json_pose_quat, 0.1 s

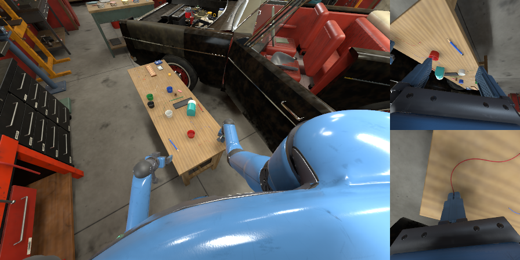R 500 -418 12, 0 0 -100, 78 63 0, 1. L 442 48 210, 51 -31 -80, 46 88 -5, 94. Base. Camera 96 -24 931, 52 -20 -83, -36 -93 0
{"right": {"position": [0.500, -0.418, 0.012], "rotation": [0.001, -0.430, -0.903, 0.000], "gripper": 0.001}, "left": {"position": [0.442, 0.048, 0.210], "rotation": [0.301, 0.220, 0.923, -0.097], "gripper": 0.094}, "base": [0.000, 0.000, 0.000]}

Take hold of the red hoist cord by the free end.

{"right": {"position": [0.500, -0.418, 0.010], "rotation": [-0.001, -0.430, -0.903, 0.000], "gripper": 0.000}, "left": {"position": [0.443, 0.047, 0.210]}}
